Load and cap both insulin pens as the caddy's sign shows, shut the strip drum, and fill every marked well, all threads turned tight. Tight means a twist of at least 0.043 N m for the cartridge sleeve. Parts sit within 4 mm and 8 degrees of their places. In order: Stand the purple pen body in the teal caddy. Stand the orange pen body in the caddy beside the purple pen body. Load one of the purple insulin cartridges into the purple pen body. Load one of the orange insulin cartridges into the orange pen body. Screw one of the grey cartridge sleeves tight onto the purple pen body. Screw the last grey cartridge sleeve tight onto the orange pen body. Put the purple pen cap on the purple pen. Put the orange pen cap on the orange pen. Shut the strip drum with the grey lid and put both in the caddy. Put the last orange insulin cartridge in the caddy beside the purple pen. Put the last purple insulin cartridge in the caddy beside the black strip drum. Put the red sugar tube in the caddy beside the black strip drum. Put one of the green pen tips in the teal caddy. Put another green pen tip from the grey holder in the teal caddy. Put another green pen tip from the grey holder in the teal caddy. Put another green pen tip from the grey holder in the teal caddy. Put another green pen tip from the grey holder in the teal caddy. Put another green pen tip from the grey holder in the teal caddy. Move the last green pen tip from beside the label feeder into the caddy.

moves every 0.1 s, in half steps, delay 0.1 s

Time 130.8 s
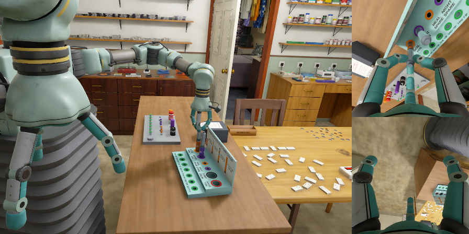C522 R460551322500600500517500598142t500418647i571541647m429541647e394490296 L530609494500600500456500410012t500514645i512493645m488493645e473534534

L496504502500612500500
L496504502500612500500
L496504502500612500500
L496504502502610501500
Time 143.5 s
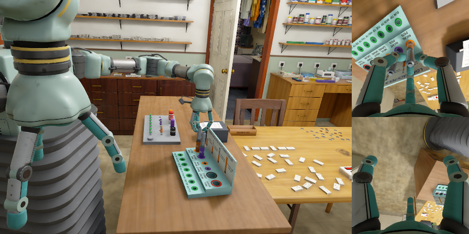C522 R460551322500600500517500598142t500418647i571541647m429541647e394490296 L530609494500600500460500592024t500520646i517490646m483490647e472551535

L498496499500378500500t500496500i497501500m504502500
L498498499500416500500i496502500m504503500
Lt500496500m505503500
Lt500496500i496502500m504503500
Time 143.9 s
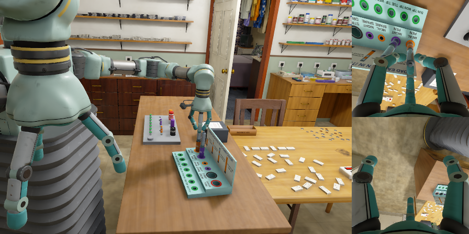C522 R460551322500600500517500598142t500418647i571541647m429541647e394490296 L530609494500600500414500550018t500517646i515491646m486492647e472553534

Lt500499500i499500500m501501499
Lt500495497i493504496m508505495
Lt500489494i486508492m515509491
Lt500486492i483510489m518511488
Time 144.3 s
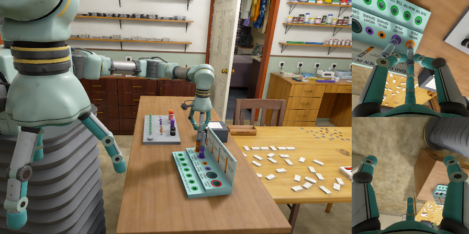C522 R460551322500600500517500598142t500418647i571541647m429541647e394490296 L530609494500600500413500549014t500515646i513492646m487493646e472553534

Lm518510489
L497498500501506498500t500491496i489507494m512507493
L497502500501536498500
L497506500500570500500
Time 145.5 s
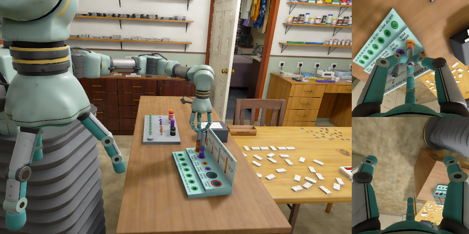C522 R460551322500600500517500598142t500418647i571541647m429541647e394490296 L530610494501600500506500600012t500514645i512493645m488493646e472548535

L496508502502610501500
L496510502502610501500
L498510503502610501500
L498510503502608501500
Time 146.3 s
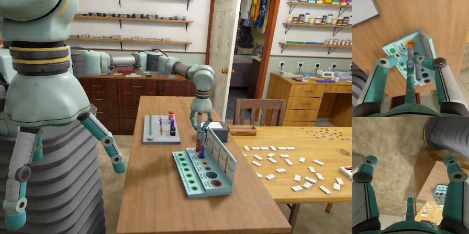C522 R460551322500600500517500598142t500418647i571541647m429541647e394490296 L530610494501600500599499515012t500514645i512493645m488493646e472543535

L496508502502608501500
L498508503502608501500
L496510502500608503500
L498510503502610501500
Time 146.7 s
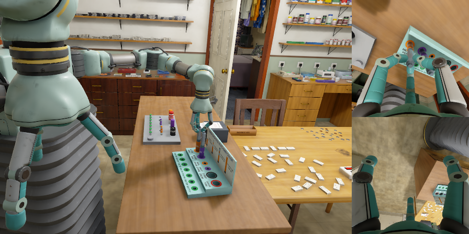C522 R460551322500600500517500598142t500418647i571541647m429541647e394490296 L530610494501600500588499453012t500514645i512493645m488493646e473541534

L496510502502610501500
L496510502502610501500
L496510502502608501500
L498510503502608501500
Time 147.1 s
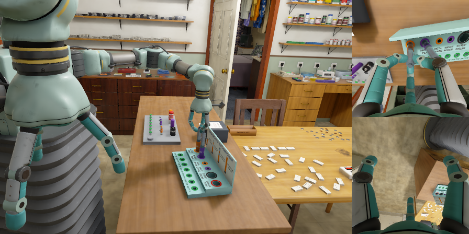C522 R460551322500600500517500598142t500418647i571541647m429541647e394490296 L530610494501600501542500409012t500514645i512493645m488493646e473538534

L498510503500608500500
L498510503499610502500
L496510502502610501500i486512491m519508490
L498510503502610501500
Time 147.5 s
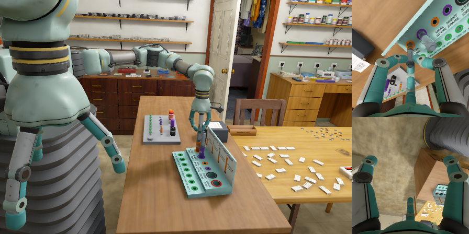C522 R460551322500600500517500598142t500418647i571541647m429541647e394490296 L530610494501600500479500402012t500514645i511492645m487494646e473537534

L496510502502608501500
L496510502502608501500i487513491m519506489
L496510502502608501500
L496510502502594501500
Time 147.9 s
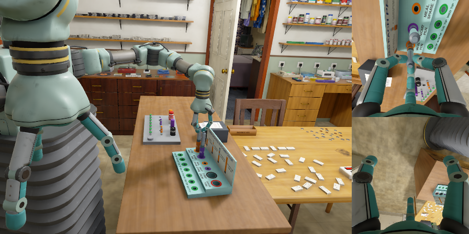C522 R460551322500600500517500598142t500418647i571541647m429541647e394490296 L530610494501600500425501434012t500514645i512492645m487494645e473535533

L496508502500560500500
hold
L496508502499508502500
hold
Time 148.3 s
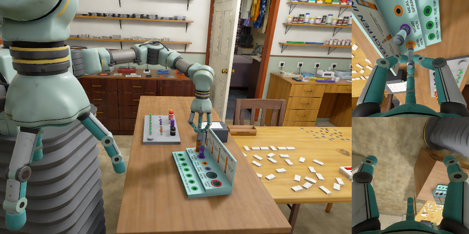C522 R460551322500600500517500598142t500418647i571541647m429541647e394490296 L530610494501600500407501463012t500514645i512492645m487494645e473534533

hold
hold
L496504502i487514491m520506490
L496500502t500491496i490510494m515505493
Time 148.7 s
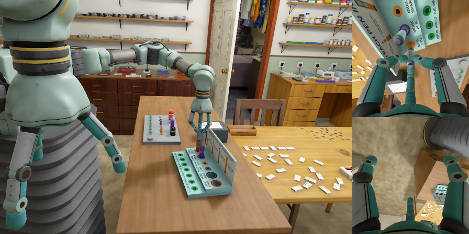C522 R460551322500600500517500598142t500418647i571541647m429541647e394490296 L530610494501600500407501463012t500514645i512492645m487494645e473534533

Lt500497499i496504498m505502498
L496502502500502500500t500501500i500499500m499500500
L496502502t500502500i501499500m498499500
Lt500503500i502499500m498499500
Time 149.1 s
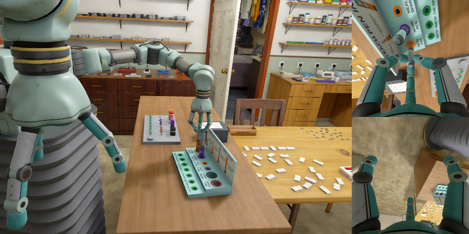C522 R460551322500600500517500598142t500418647i571541647m429541647e394490296 L530610494501600500407500464015t500515646i513491645m486493646e473534533

L496498502
L497490500
L497474500t500501500i502499500m498499500
L497460500t500504500i505498500m496497500
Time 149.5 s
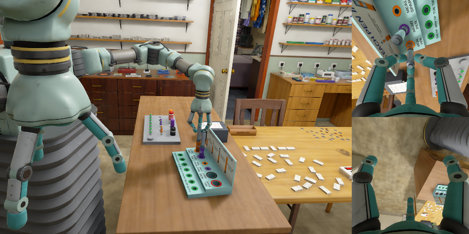C522 R460551322500600500517500598142t500418647i571541647m429541647e394490296 L530610494501600500407500464019t500518646i514491645m485492646e473534534

L496440502t500506501i506497501m494496501
L494424508500498500500t500506501i506498501
L488414518502492501500
L481414533502486501500m499498500
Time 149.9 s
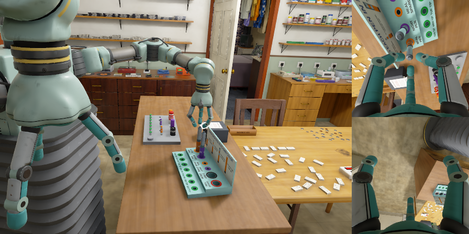C522 R460551322500600500517500598142t500418647i571541647m429541647e394490296 L530602494501600500407501464030t500523646i519488646m480489646e472530534

L472432552500478500500
L464456568500470500500
L454488586500464500500
L448510597502458501500
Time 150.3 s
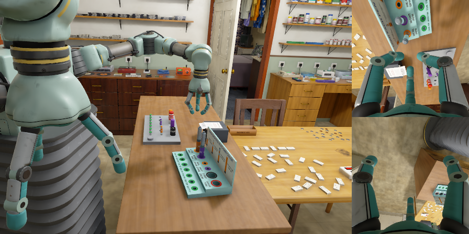C522 R460551322500600500517500598142t500418647i571541647m429541647e394490296 L525589503501600500413501451033t500525647i521488646m479487647e463524542

L447528606500456500500
L444538606500454500500
L444542606500454500500
L442544605502454501500
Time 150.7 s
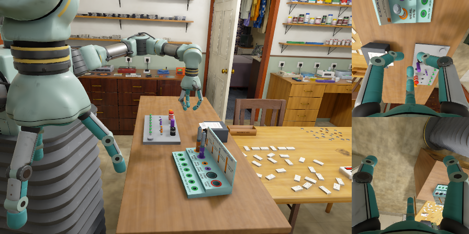C522 R460551322500600500517500598142t500418647i571541647m429541647e394490296 L516594521500600500428500430033t500525647i521488646m479487647e451530554

L444544606502454501500
L445548605500456500500
L448556597500458500500
L453566588500462500500
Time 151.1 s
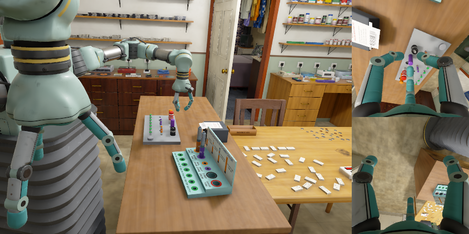C522 R460551322500600500517500598142t500418647i571541647m429541647e394490296 L507602540500600500450500413033t500525647i521488646m479487647e438536561

L460568573500468500500
L467562558500474500500
L477552538500482500500
L487540523
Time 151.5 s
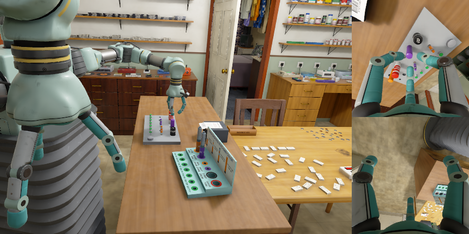C522 R460551322500600500517500598142t500418647i571541647m429541647e394490296 L500614552500600500467500406033t500525647i521488646m479487647e432541564

L493524509501496498500
L495510503
hold
L498498499500500500500
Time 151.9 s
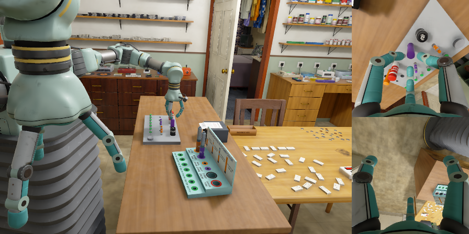C522 R460551322500600500517500598142t500418647i571541647m429541647e394490296 L499619555500600500470500405033t500525647i521488646m479487647e432541564

hold
hold
hold
hold
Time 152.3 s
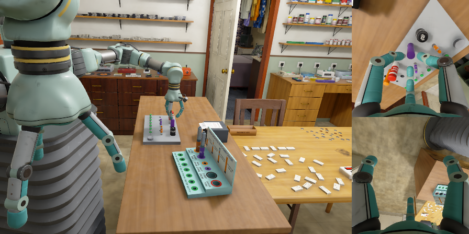C522 R460551322500600500517500598142t500418647i571541647m429541647e394490296 L500619554500600500470500405033t500525647i521488646m479487647e432541564

L496496499
hold
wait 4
L500496497
hold
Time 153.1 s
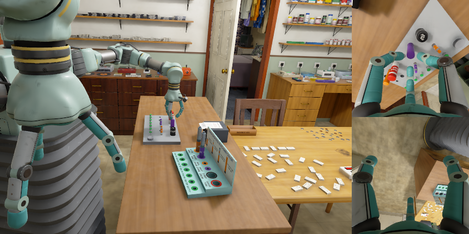C522 R460551322500600500517500598142t500418647i571541647m429541647e394490296 L499619554500600500470500405033t500525647i521488646m479487647e432541564

hold
hold
L497500495
L498506493
L498512493
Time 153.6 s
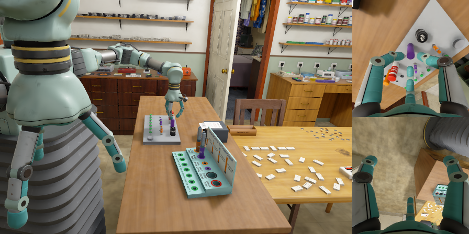C522 R460551322500600500517500598142t500418647i571541647m429541647e394490296 L499619554500600500470500405033t500525647i521488646m479487647e432541564

L498518496
L497520498
L498520499t500496500i497501500m503502500
L498520499t500492500i493504500m507504500
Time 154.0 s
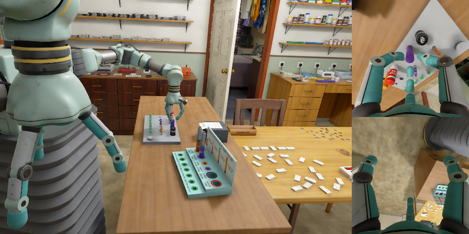C522 R460551322500600500517500598142t500418647i571541647m429541647e394490296 L499623553500600500470500405032t500524647i521488646m479488647e433542564

L498518499t500494498i492504497m508505497
L497512498t500497500i498501500m502502500
Lt500496500i497502500m503502500
Lt500494498i493504497m507504497
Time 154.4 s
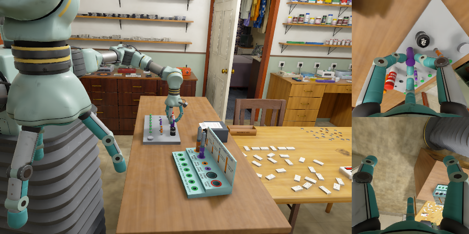C522 R460551322500600500517500598142t500418647i571541647m429541647e394490296 L500626553500600500470500405021t500518646i516491646m484491646e434542563

Lt500486492i482511489m519511488
Lt500479487i474515481m526516480
Lt500481489i476514483m524514483
Lt500480488i475514482m525514482
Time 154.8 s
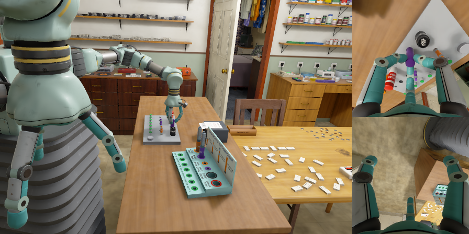C522 R460551322500600500517500598142t500418647i571541647m429541647e394490296 L499626553500600500470500405016t500516645i514492645m487492644e434542563

L497494500i474515482
L498482499
L498464499
L498440496
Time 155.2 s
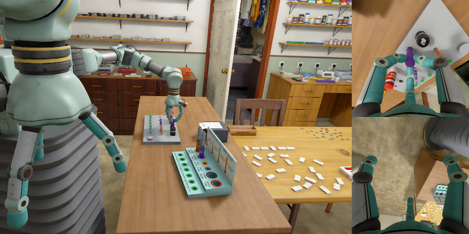C522 R460551322500600500517500598142t500418647i571541647m429541647e394490296 L500624553500600500470500405015t500515645i514492645m487492644e433542563

L501420493500498500500
L506400479
L513390464500496500500
L524394445500494500500e530466485
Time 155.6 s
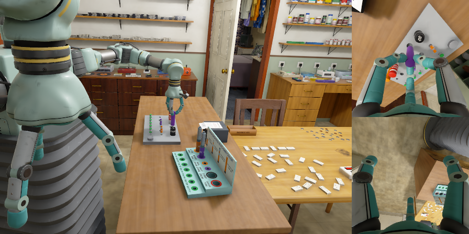C522 R460551322500600500517500598142t500418647i571541647m429541647e394490296 L501609551500600500471500404015t500515645i514492645m487492644e432540564

L533404426500492500500
L541420407500490500500
L546432394500490500500
L549444383500488500500
